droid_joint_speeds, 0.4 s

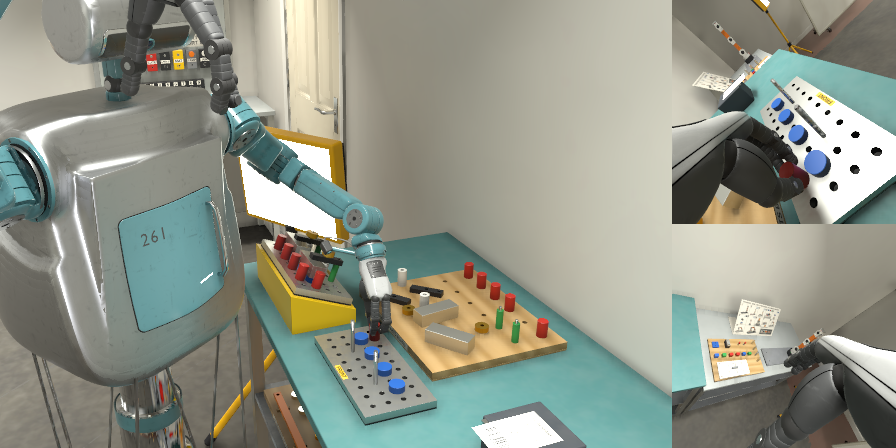R joints 126 40 -61 77 81 -115 34, 452 -281 661, 0 0 -100, 100 0 0, 96, tips 15 -12 123, 21 106 124, 4 106 125. L joints -38 53 14 115 75 -43 -39, 281 371 51, 1 -3 -100, -79 61 -2, 15, tips 15 -31 124, 24 -61 126, 6 -61 125. Torso joints 441. Base. Camera 896 -704 767, -51 78 -37, 84 54 -2

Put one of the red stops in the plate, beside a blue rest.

[0.00, 0.00, 0.00, 0.00, 0.00, 0.00, 0.00, 0.00, 0.000, 0.000, 0.000, 0.000, 0.000, 0.000, 0.000, 0.000, 0.000, -0.01, 0.01, 0.01, 0.02, 0.00, -0.01, 0.02, 0.77, -0.002, 0.023, 0.005, 0.000, -0.022, 0.003, 0.000, -0.016, 0.003, 0.000, 0.000, 0.000, 0.000]
